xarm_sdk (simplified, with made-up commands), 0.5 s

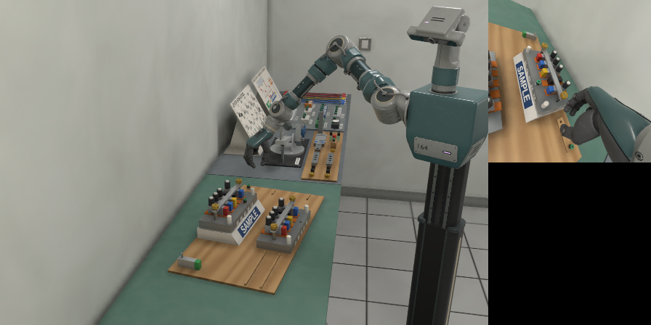R 150 -653 186, -1 0 -100, 89 -46 -1, 24, tips 15 28 124, 23 66 125, 6 67 126, -10 40 66, -21 39 60. Base. Camera 1581 572 959, -69 -62 -38, -67 74 -1
arm.set_servo_cartesian([149.9, -653.4, 186.2, -179.6, 0.0, 62.9])
arm.set_gripper_position(212)
arm.move_thumb(14.9, 27.5, 124.3)
arm.move_index(23.4, 66.3, 125.0)
arm.move_middle(5.9, 66.6, 125.5)
arm.move_ring(-9.6, 40.5, 66.0)
arm.move_little(-21.3, 39.2, 59.6)
base.move(0.0, 0.0, 0.0)

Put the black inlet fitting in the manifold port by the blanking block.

arm.set_servo_cartesian([100.6, -730.4, 182.5, -179.5, 0.1, 54.8])
arm.set_gripper_position(216)
arm.move_thumb(14.6, 27.3, 124.5)
arm.move_index(23.4, 66.6, 125.1)
arm.move_middle(5.8, 66.6, 125.6)
arm.move_ring(-9.6, 40.5, 66.1)
arm.move_little(-21.1, 39.2, 59.7)
